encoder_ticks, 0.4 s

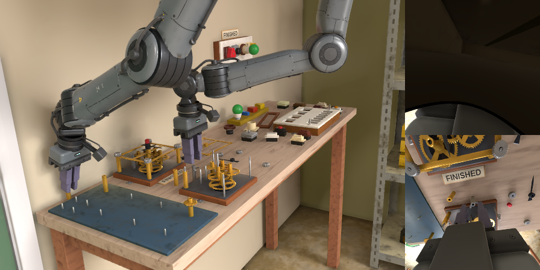R joints 3 -4 -36 81 15 -85 21, 379 -10 63, 0 0 -100, 1 -100 0, 26. L joints 26 9 -15 48 -18 -53 28, 601 244 34, 29 0 -96, 0 -100 0, 11. Torso joints 652. Base. Camera -260 836 455, 55 -78 -30, -82 -56 -6
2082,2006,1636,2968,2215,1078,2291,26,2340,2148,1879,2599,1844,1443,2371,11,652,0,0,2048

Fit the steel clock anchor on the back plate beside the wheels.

2081,2007,1635,2969,2215,1077,2291,26,2237,2157,1912,2825,1799,1317,2416,0,652,0,0,2048
